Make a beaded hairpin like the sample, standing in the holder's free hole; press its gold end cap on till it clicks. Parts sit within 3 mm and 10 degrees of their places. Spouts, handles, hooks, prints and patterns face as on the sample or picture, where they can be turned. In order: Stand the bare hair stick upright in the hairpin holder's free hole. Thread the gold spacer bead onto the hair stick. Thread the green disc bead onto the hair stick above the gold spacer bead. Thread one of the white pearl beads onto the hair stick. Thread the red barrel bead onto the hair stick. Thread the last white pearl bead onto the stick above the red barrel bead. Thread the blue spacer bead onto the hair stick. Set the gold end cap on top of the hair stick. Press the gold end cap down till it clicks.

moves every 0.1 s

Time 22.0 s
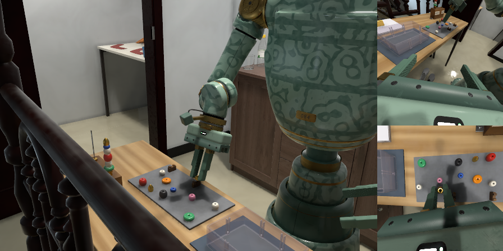C521 R502606439474592470424500565015e519577524 L581605400416537539543503590110e687563414

R455472520500499499500e477487512
R453474522e475485513
R453475522501499500500e475484514
R452475522e476482513
R452476522500499500500e478482513
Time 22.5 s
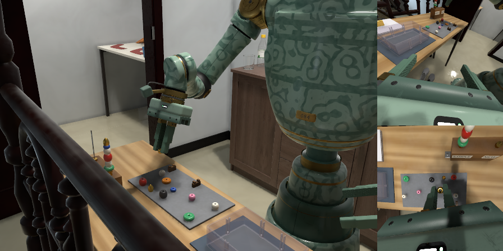C521 R478592449475592470423500564015e506569530 L581605400416537539543503590110e687563414

R452476522e479481512
R452477522e480481510
R452478521500499501500e482481507
R455482517e485483503
R458487513e488486498
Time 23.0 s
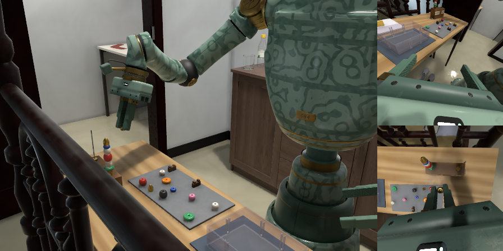C521 R453581460476592469422500562015e496560535 L580605400416537539543503590110e687563414

R461493510500499501500
R465496508
R472498505
R481499502
R491500501
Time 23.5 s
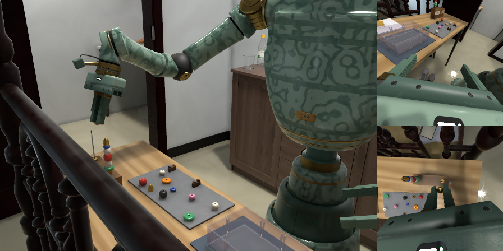C521 R436579463476592469421500561015e492554532 L580605401416537539543503590110e687563414

hold
hold
R500500500500499500500
R500500500
hold
